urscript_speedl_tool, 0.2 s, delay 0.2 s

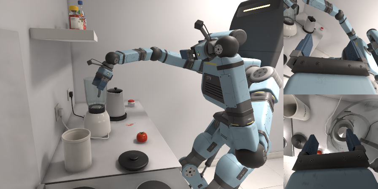R -245 230 1033, -45 87 -22, -52 -5 85, 79. L 217 15 806, -41 7 91, 83 -39 40, 94. Camera 557, 1 26 97, 100 -2 0

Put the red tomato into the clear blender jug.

speedl(in_tool([0.018, 0.003, -0.087, 0.00, 0.00, 0.00]), a=5) # right
rq_move(39) # right
speedl(in_tool([0.000, 0.000, 0.000, 0.00, 0.00, 0.00]), a=5) # left
rq_move(0) # left
